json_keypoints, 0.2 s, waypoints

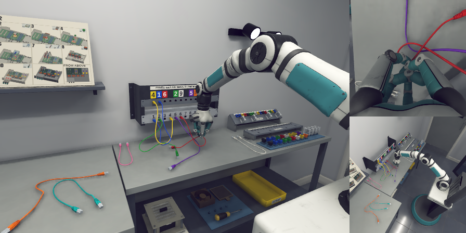R 749 -58 944, 0 0 -100, 87 -49 0, 3, tips 0 -2 137, -13 4 116, 7 11 136, -7 11 137, 20 7 90. Base. Camera -11 447 1308, 87 -40 -27, -41 -91 2
{"arm": {"points": [749.2, -58.8, 1063.8, 739.0, -52.5, 943.8, 759.3, -64.0, 943.8], "thumb": [0.0, -2.4, 137.0], "index": [-13.4, 4.3, 115.9], "middle": [6.9, 11.4, 136.5], "ring": [-7.2, 11.2, 136.6], "little": [20.4, 7.0, 89.8]}, "base": [0.0, 0.0, 0.000]}

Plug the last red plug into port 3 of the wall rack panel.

{"arm": {"points": [741.5, -54.5, 1080.7, 735.1, -49.8, 960.5, 753.2, -59.6, 960.9], "thumb": [0.0, 4.7, 133.0], "index": [-16.3, 5.3, 111.2], "middle": [5.9, 8.1, 136.1], "ring": [-6.2, 9.0, 136.2], "little": [19.8, 6.6, 92.7]}}
